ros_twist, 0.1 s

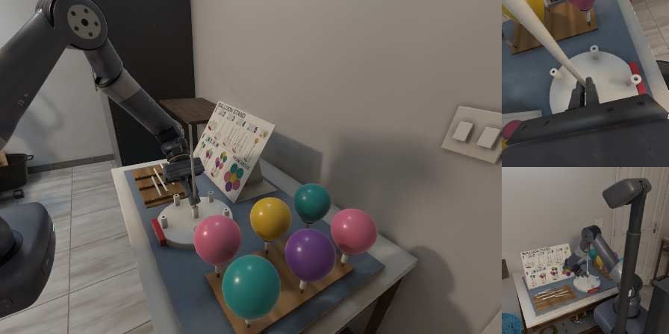R 513 19 934, 5 -70 -71, -100 -7 0, 6. Base. Camera 321 -549 1340, 50 74 -45, 84 -54 5

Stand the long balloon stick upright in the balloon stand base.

twist: {linear: {x: -0.005, y: -0.006, z: -0.024}, angular: {x: 0.00, y: 0.00, z: 0.00}}
gripper: {position: 0.000}
cmd_vel: {linear: {x: 0.000, y: 0.000}, angular: {z: 0.00}}
